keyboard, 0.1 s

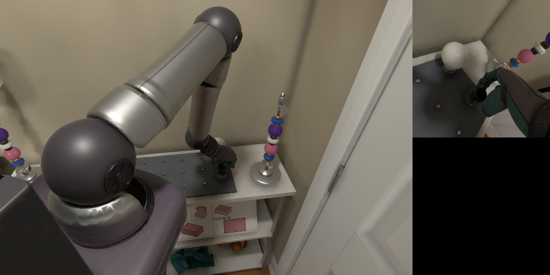R 63 701 667, 0 100 0, 88 0 47, 30, tips 15 23 124, 24 68 125, 6 68 125, -10 40 63, -21 39 57. Base. Camera 765, 0 64 77, 100 0 0

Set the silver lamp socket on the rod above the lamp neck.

> r9 x15 index 0 -1 0 ring 0 0 -1
